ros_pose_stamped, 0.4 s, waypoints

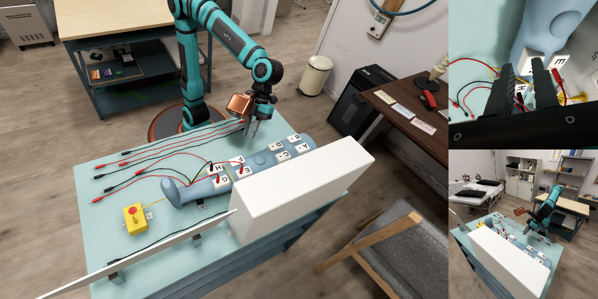R 579 -169 1011, 22 -46 -86, 97 16 16, 20. Base. Camera 900 -668 1651, -40 47 -79, 69 72 7
pose: {position: {x: 0.5794, y: -0.1694, z: 1.0110}, orientation: {x: 0.638, y: 0.723, z: -0.104, w: 0.243}}
gripper: {position: 0.0201}
base: {forward: 0.0000, left: 0.0000, turn_left: 0.000}

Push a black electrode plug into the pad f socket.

pose: {position: {x: 0.5175, y: -0.1206, z: 0.9569}, orientation: {x: 0.743, y: 0.665, z: 0.042, w: 0.055}}
